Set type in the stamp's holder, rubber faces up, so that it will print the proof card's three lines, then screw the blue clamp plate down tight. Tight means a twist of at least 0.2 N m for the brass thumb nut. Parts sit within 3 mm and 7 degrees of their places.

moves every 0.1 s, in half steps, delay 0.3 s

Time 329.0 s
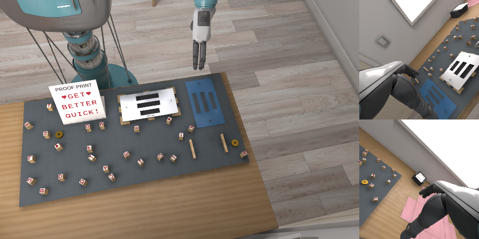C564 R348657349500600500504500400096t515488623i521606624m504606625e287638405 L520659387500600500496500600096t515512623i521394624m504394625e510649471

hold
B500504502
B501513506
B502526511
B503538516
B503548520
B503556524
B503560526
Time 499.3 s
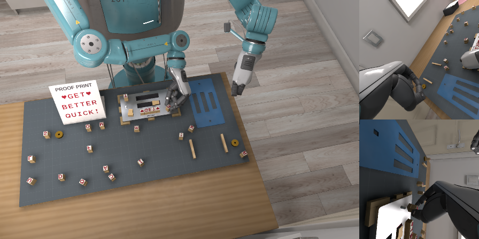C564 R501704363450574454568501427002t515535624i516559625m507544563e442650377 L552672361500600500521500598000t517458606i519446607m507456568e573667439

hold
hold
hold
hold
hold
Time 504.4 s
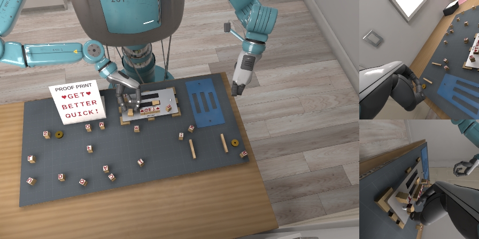C564 R466704359504573432600500506011t515529624i516566625m506544574e374643370 L552672361500600500521500598000t517458606i519446607m507456568e573667439

R500506500
hold
R500502500
hold
hold
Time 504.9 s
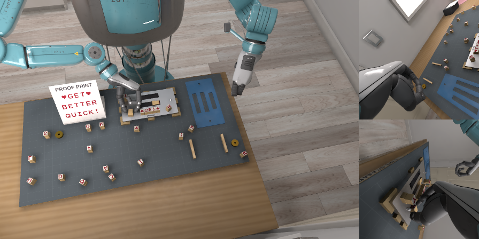C564 R466706358504573432600500506011t515529624i516566625m506544574e374644370 L552672361500600500521500598000t517458606i519446607m507456568e573667439

hold
Rt500505500i500496500
hold
Ri500495500
hold
Rt500504499i500495499m500500499
Rt501509497i501491497m500500497
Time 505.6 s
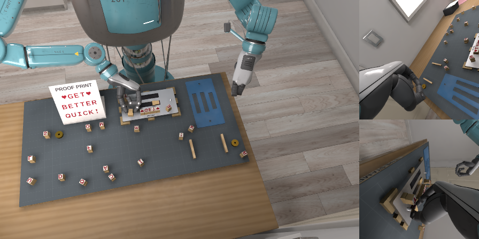C564 R466706358504573432600500506007t515532624i516563625m506544574e374644370 L552672361500600500521500598000t517458606i519446607m507456568e573667439

Rt501513496i502488496
Rm500500497
Rm500500497
Rm500500497
R500498500t501512496m500500497
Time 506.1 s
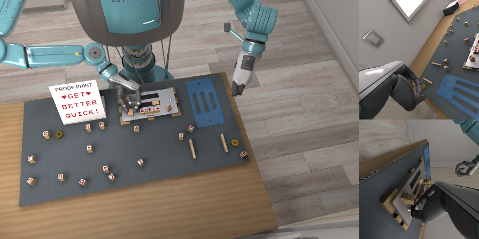C564 R466706358504573432600500506002t515534624i516560625m506544572e374644370 L552672361500600500521500598000t517458606i519446607m507456568e573667439

R500494500m500500497
R500486500
R500480500m500500497
R500474500
R500470500m500500497e499478492
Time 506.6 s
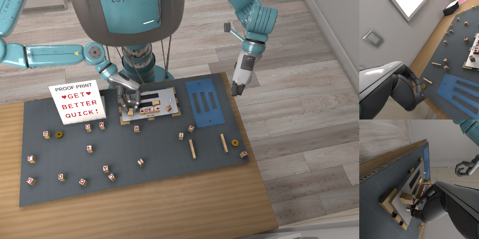C564 R466705359504573432600500506002t515535624i516560625m507544567e374644370 L552672361500600500521500598000t517458606i519446607m507456568e573667439

R500472500e499478492
R500476500502500500500e499482494
R501482496514502500500i502488496m500501499e497474492
R501482492528502502500
R502486488544502502500
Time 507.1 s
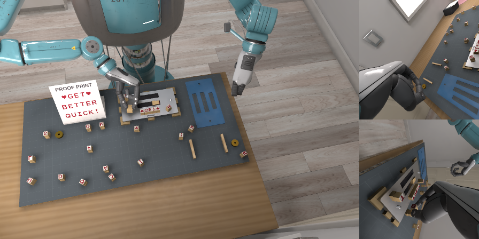C564 R466699359504573432600500506002t515535624i516560625m507544564e374640369 L552672361500600500521500598000t517458606i519446607m507456568e573667439

R502492488556504502500
R500494486560504503500
R502496488556504502500e521422481
R502496488552504501500e535420481
R500498486548504501500e526444488
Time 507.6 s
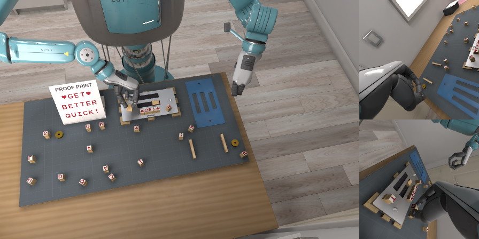C564 R466696357501592461600500504003t515535624i516560625m507545563e373628366 L552672361500600500521500598000t517458606i519446607m507456568e573667439

R500498486544506500500e511490495
R501500490542504500500e500536500
R501502490551504499500e499568504
R500502488561504499500e512576504
R500504488567504500500
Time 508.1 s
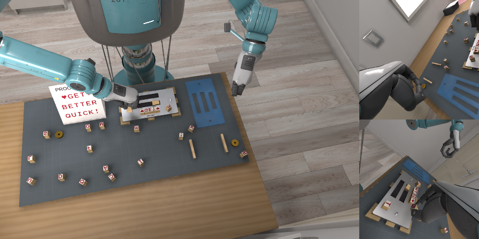C564 R466696355500600503600500500003t515535624i516560625m507545563e379614362 L552672361500600500521500598000t517458606i519446607m507456568e573667439

R502504488567504498500
R502510488559504496500
R501518490551504497500
R501526492535502499500
R501532496518500501500
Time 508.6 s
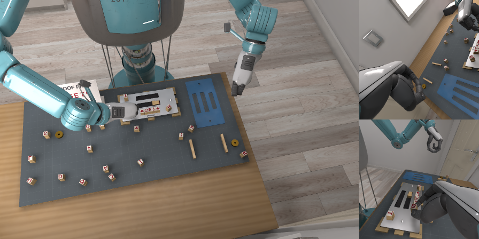C564 R466696354502583555600500497003t515535624i516560625m507545563e384632362 L552672361500600500521500598000t517458606i519446607m507456568e573667439

R500530498506500501500
R500522500
R498512500
hold
hold
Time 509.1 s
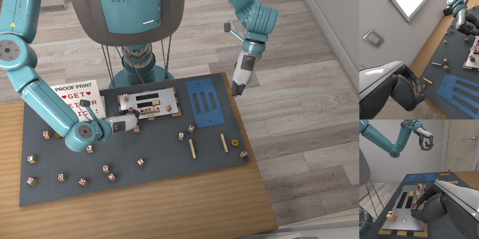C564 R467702353503569572600500496003t515535624i516560625m507545563e395642363 L552672361500600500521500598000t517458606i519446607m507456568e573667439

hold
R499502496500502498500
R497504493501506496500
R495506491503508496500
R497506495
R498508498t503511497
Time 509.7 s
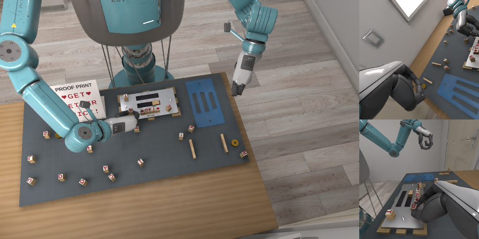C564 R466703353505569572600499495003t515535624i516560625m507545563e395643364 L552672361500600500521500598000t517458606i519446607m507456568e573667439

R500508500
R500506500
R500504500
R500504500
Rt500512496
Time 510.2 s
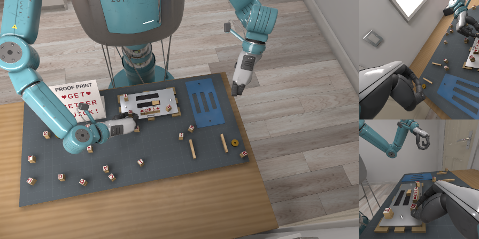C564 R466705352508568573600498492003t516535624i516559625m507545563e395645365 L552672361500600500521500598000t517458606i519446607m507456568e573667439

R500504500
hold
R500500500
hold
hold
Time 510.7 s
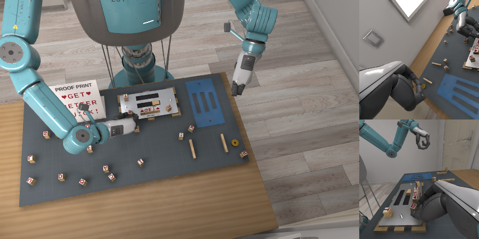C564 R466705352508568573600498492003t516534624i516559625m507545563e396646365 L552672361500600500521500598000t517458606i519446607m507456568e573667439

hold
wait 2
Rt501508498i501493498
R500500500500500498500t500502500i500498500
Rt500499500i500501500
Rt500499500i500501500
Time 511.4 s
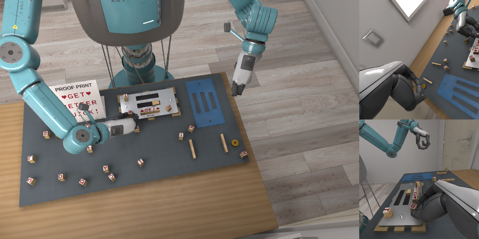C564 R466705352508568573600498492003t516535624i516559625m507545563e395645365 L552672361500600500521500598000t517458606i519446607m507456568e573667439

Rt500498500i500502500
Rt500498500i500502500
Rt500497500i500503500
Rm500500502
Rt500498500m500501504
Ri499501500m500499507
Rm500499504
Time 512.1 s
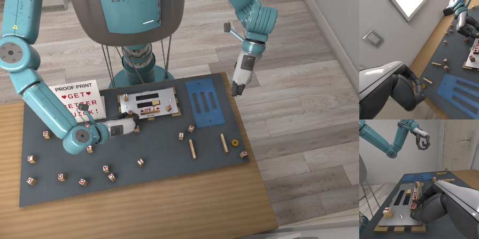C564 R466705352508568573600497492008t516531624i516563625m507545563e395646365 L552672361500600500521500598000t517458606i519446607m507456568e573667439

Rm500498505
Rt500499500m500499504
hold
Rm499500502
Ri500501500m499501502
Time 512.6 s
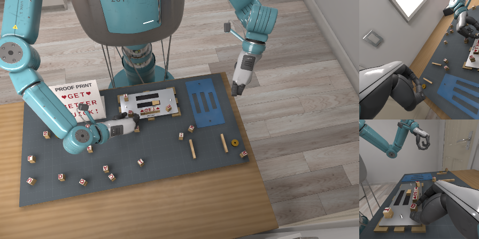C564 R466705352508568573600497492010t516529624i515565625m507543570e395646365 L552672361500600500521500598000t517458606i519446607m507456568e573667439

R500496500t500494500i500506500
R500486500t500493500i500507500
R500476500
R500468500
R502470502498500500500
R505474505496498501500
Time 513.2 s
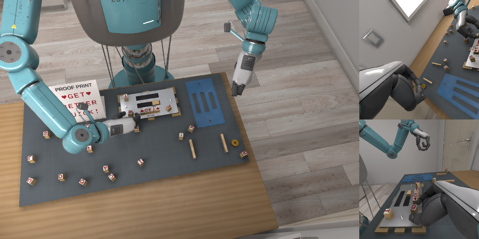C564 R466703352508568573600497492019t515523624i515570625m506544574e395645365 L552672361500600500521500598000t517458606i519446607m507456568e573667439

R518478515482494501500
R534480529465488503500
R551486542447480502500e490450486
R561492553433476500500e505438482
R564498558428476498500
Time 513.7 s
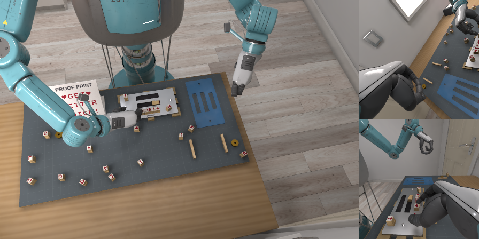C564 R468697354505575566600497495021t515522624i515572626m506544574e391640363 L552672361500600500521500598000t517458606i519446607m507456568e573667439

R562500558430476494500
R550512548444480494500
R534524531462486495500
R518526517480492495500
R507520505492496497500
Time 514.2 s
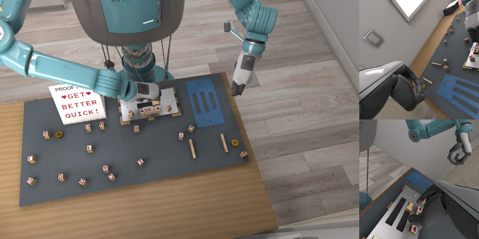C564 R484697366498599513599500517021t515522624i515572626m506544574e393625359 L552672361500600500521500598000t517458606i519446607m507456568e573667439

R500514500
hold
hold
hold
hold
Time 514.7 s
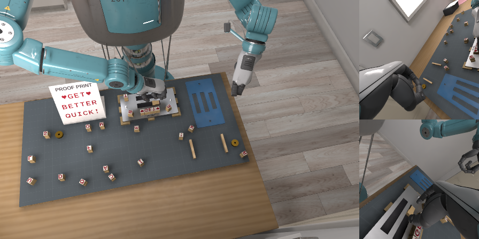C564 R487702368500600500598500522021t515522624i515572626m506544574e399623358 L552672361500600500521500598000t517458606i519446607m507456568e573667439

hold
R502504498
R502510498e508500499
R502512498
R502512498
R500512500
R500510500
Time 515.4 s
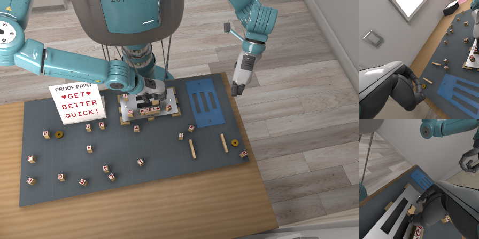C564 R487703368500600500598500522021t515522624i515572626m506544574e399624358 L552672361500600500521500598000t517458606i519446607m507456568e573667439

R498508500
R496506499
R494504497
R492500497
R488500498
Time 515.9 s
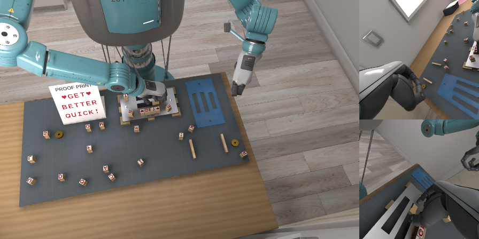C564 R487706368500600500598500522021t515522624i515572626m506544574e400625358 L552672361500600500521500598000t517458606i519446607m507456568e573667439

R488500498
R488500498
R488500498
R488500498
R488500496
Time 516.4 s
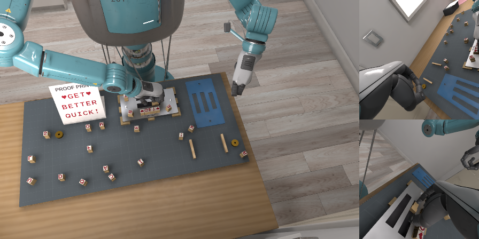C564 R485706367500600500598500522022t515522624i515572626m506544574e398625359 L552672361500600500521500598000t517458606i519446607m507456568e573667439

R488500496
R490500497
hold
R502500502
R506498503
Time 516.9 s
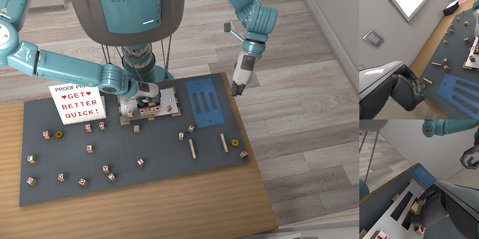C564 R482706366500600500598500522022t515522624i515572626m506544574e395625359 L552672361500600500521500598000t517458606i519446607m507456568e573667439

R510498503
R508498501
hold
hold
hold
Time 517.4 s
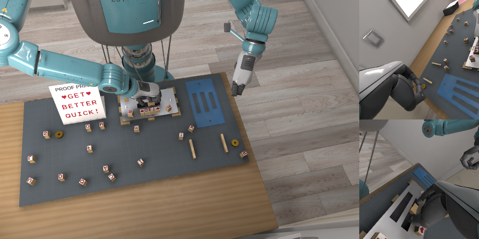C564 R483706367500600500598500522022t515522624i515572626m506544574e395625359 L552672361500600500521500598000t517458606i519446607m507456568e573667439

R504502501
R508504501
R508506501
R504506501
R500506500
R498506500
R496506499
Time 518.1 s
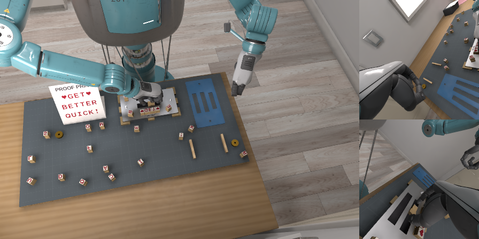C564 R484706367500600500598500521022t515522624i515572626m506544574e397626359 L552672361500600500521500598000t517458606i519446607m507456568e573667439

R494504499
R494504497
R496504499
R498504500
R498502500
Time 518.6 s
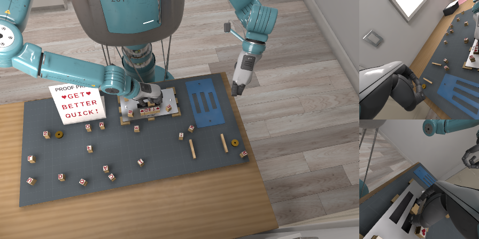C564 R483708367500600500598500522022t515522624i515572626m506544574e397627359 L552672361500600500521500598000t517458606i519446607m507456568e573667439

hold
hold
Rt500502500i500498500
Rt500506500i500493500
Ri500490500
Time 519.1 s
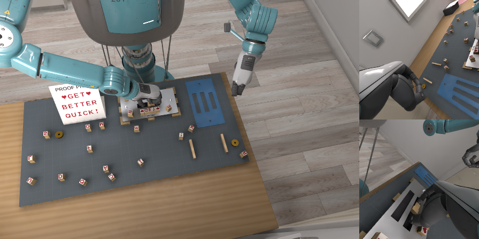C564 R483709367500600500598500522022t515522624i515572626m506544574e396627359 L552672361500600500521500598000t517458606i519446607m507456568e573667439

Rt500505500i500494500
Rt500501500
R500502500t500505499i500495499m500500499
Rt500510497i501490497m500500497
Rt501514496i502487495
Ri502487496m500500497
Ri502487496m500500497
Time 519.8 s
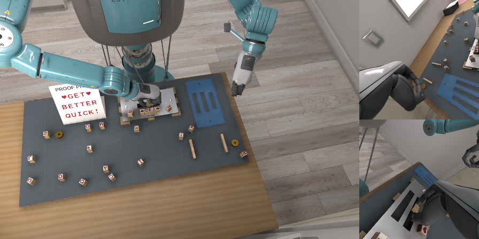C564 R483709367500600500598500522013t515527625i515565626m506544574e396627359 L552672361500600500521500598000t517458606i519446607m507456568e573667439

Rt501514497m500500497
Rm500500497
hold
Rm500500497
hold
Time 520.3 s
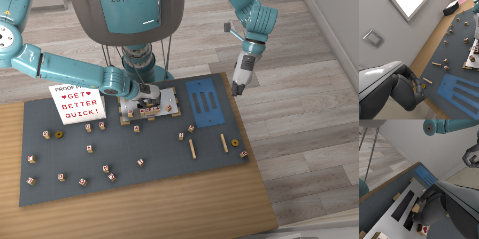C564 R483709367500600500598500522012t515528624i515564625m506544569e396627359 L552672361500600500521500598000t517458606i519446607m507456568e573667439

R500498500m500500497
R500494500
R500492500m500500497
R500490500
R500490500
R500488500e500486498
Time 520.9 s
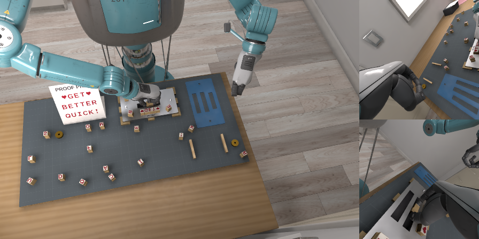C564 R483708367500600500598500522012t515528624i515564625m506544564e396627359 L552672361500600500521500598000t517458606i519446607m507456568e573667439

R500488500
R500488500
R500488500
R500488500
R500488500
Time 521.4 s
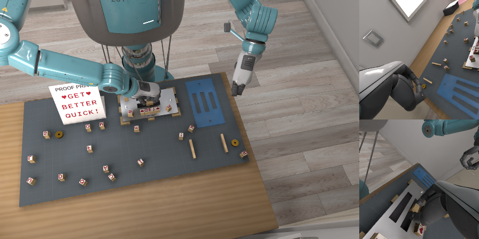C564 R483705367500600500598500522012t515528624i515564625m506544563e396624359 L552672361500600500521500598000t517458606i519446607m507456568e573667439

R500490500
hold
hold
R502498502500490500500
R505496505500476500500
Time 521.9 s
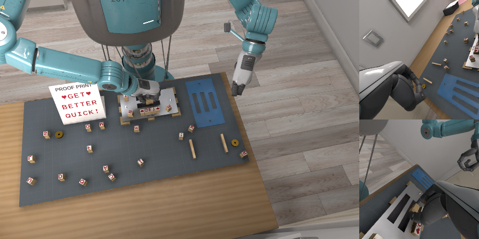C564 R483702367500600500598500522012t515528624i515564625m506544563e395623359 L552672361500600500521500598000t517458606i519446607m507456568e573667439

R511496510500458500500
R516498512500440502500
R520500515500430500500
R520498517500426500500e562530505
R520500517500424500500e572518506
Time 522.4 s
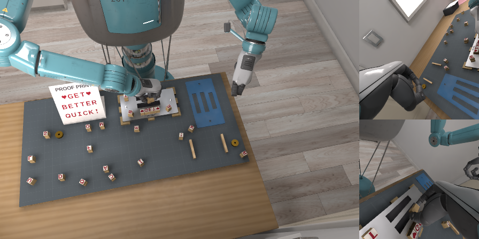C564 R484702368500600500591500542012t515528624i515564625m506544563e397625359 L552672361500600500521500598000t517458606i519446607m507456568e573667439

R520500517500424500500e582512508
R520500517500424500500e587510513
R520498515500424500500e590506519
R520500515500424500500
R518504515500428502500e586516535
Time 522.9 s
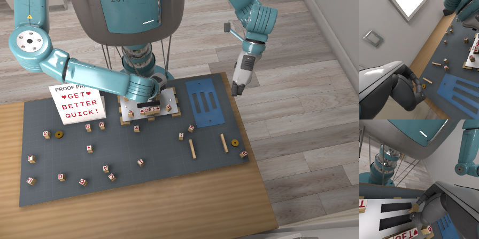C564 R489702372500600500544500590012t515528624i515564625m506544563e413632360 L552672361500600500521500598000t517458606i519446607m507456568e573667439

R514510512498442502500e568524534
R511516510498460500500e546524529
R505516505498478500500e525520520
R502512502e513516510
R500508500
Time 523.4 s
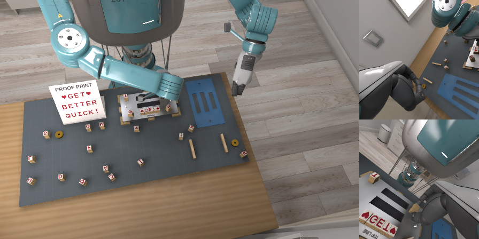C564 R494703376500600501485499599012t515528624i515564625m506544563e435636367 L552672361500600500521500598000t517458606i519446607m507456568e573667439

hold
hold
hold
R500502498
R500506498
R500508500
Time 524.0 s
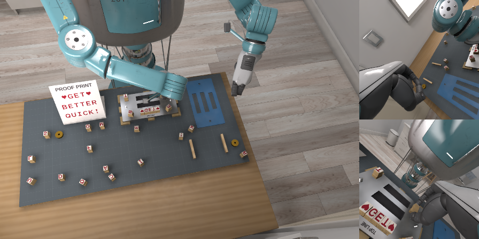C564 R494705377500600500479500598012t515528624i515564625m506544563e438639370 L552672361500600500521500598000t517458606i519446607m507456568e573667439

R500506500
R500504500
R500504500
hold
hold
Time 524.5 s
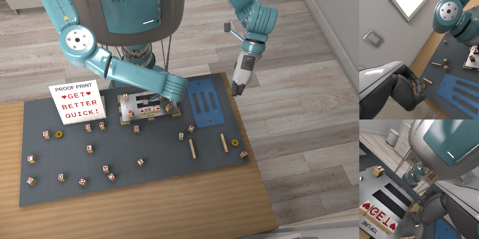C564 R494706376500600500479500598012t515528624i515564625m506544563e438640371 L552672361500600500521500598000t517458606i519446607m507456568e573667439

Rt500507498i501493498
Rt499500500i500499500
R500502500t500499500i500501500
Rt500498500i500502500
Rt500498500i500502500
Rt500497500i500503500
Rt500497500i500504500
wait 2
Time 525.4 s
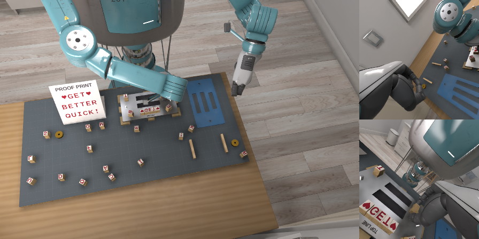C564 R494707376500600500479500598016t515525624i515567625m506544563e438640371 L552672361500600500521500598000t517458606i519446607m507456568e573667439

hold
Ri500499500
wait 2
R500494500m500500501
R500486500i500501500m500499506
R500478500
R500472500m500500506
R500474500m500500506
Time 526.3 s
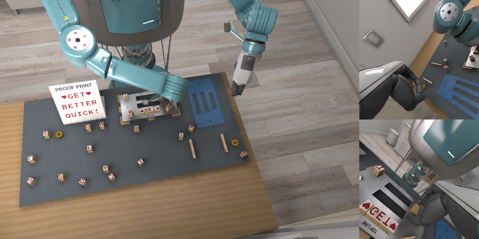C564 R494706376500600500479500598020t515522624i515569625m506544563e438640371 L552672361500600500521500598000t517458606i519446607m507456568e573667439

R500480500502504498500
R500490500
Rm500501502
hold
Rm500500501
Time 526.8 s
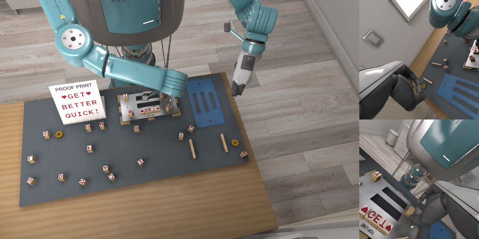C564 R494700376501600500480500598020t515522624i515571625m506543572e437638369 L552672361500600500521500598000t517458606i519446607m507456568e573667439

hold
R498498500499510496500t500505500i500495500
R498494502500530486500
R495492503501550476500t500502500i500499500
R493496505500564470500t501506499i501495499m500500499e381518473
R493500505495572467500t500502500i500498500m500501500
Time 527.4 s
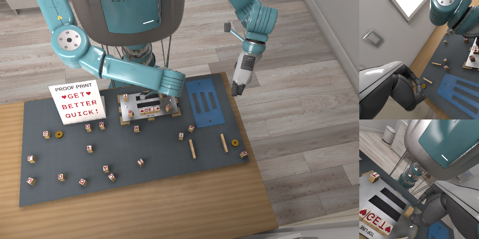C564 R494700376503600500486500599017t515524624i515569625m506543574e435638368 L552672361500600500521500598000t517458606i519446607m507456568e573667439

R493502507490574468500t500506499i500493499m500500499
R495502509488572470500t501509498i501490498m500500497
R497502510486566472500t500498500i500502500m500500501
R499502510483560475500i499505501
R500502512483554479500e458546526
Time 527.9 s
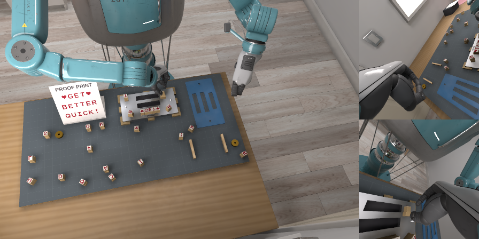C564 R494699377526596485545502589008t515531624i516563625m506544573e406642363 L552672361500600500521500598000t517458606i519446607m507456568e573667439

R502502512482554481500
R503502508478556483500
R503502507474562486500
R505504507473562488500
R505506505479548491500
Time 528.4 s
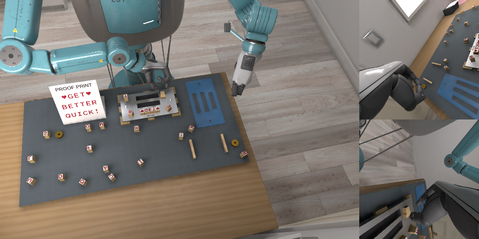C564 R494699379528586457584500555012t515528624i515565625m506544574e392652368 L552672361500600500521500598000t517458606i519446607m507456568e573667439

R502510502486530496500
R500510500492514501500
R500508500
hold
hold
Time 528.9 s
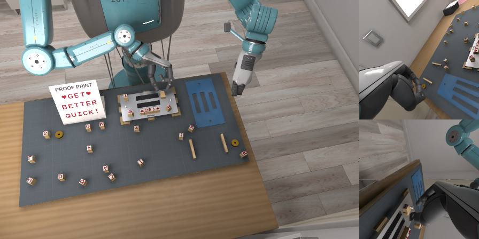C564 R494700379512575435599499517012t515528624i515565625m506544574e396671383 L552672361500600500521500598000t517458606i519446607m507456568e573667439

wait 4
R499504496500496500500
R497508493500494500500
R497510493
R500512498500498500500
R500512500
